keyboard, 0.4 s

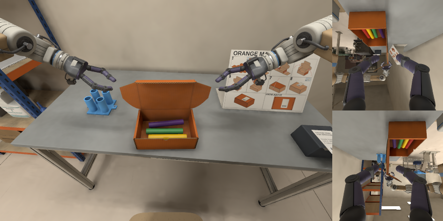R 213 293 438, -82 57 5, -6 0 -100, 39, tips 0 -29 145, 0 28 146. L -216 292 439, 82 58 4, -5 -1 100, 39, tips 0 28 146, 0 -27 146. Base. Head 0 45. Camera 1298, 0 71 70, 100 0 0

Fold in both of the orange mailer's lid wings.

R> a31 f22 w1 l1 x11 thumb 0 7 0 index 0 -6 0 L> d32 f23 x13 thumb 0 -9 0 index 0 7 0
